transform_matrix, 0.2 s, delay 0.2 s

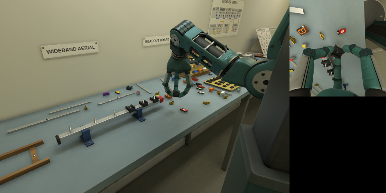R 269 293 94, 0 0 -100, -97 -24 0, 28, tips 0 -21 151, 20 12 152, -19 11 152. Base. Camera -344 186 368, 84 34 -44, 37 -93 0
matrix: 0.239 -0.971 0.002 0.269 -0.971 -0.239 -0.002 0.293 0.002 -0.001 -1.000 0.094; gripper: 0.028; thumb: 0.000 -0.021 0.151; index: 0.020 0.012 0.152; middle: -0.019 0.011 0.152
base: 0.000 0.000 0.000

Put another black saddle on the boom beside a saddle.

matrix: 0.525 -0.851 0.002 0.197 -0.851 -0.525 -0.001 0.362 0.002 -0.001 -1.000 0.102; gripper: 0.013; thumb: 0.000 -0.013 0.149; index: 0.008 0.004 0.146; middle: -0.005 0.005 0.146
